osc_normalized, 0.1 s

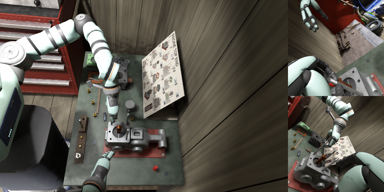R 474 -184 1082, 7 20 -98, 36 91 21, 81, tips 13 -10 103, 18 89 104, 3 90 105. L 488 34 1015, 1 -3 -100, -28 96 -3, 2, tips 15 -28 91, 15 -48 92, 6 -37 53. Base. Camera 512 -331 1797, 12 51 -85, 99 -2 13

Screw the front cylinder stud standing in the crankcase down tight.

[0.000, 0.000, 0.000, 0.000, 0.000, 0.000, -1.00, 0.000, 0.000, 0.000, 0.000, 0.000, 0.000, 0.000, 0.000, 0.000, -0.006, 0.001, -0.005, -0.006, 0.005, 0.340, 0.77, 0.000, -0.008, -0.001, 0.000, 0.000, 0.000, 0.000, 0.006, 0.025, 0.000, 0.000, 0.000]
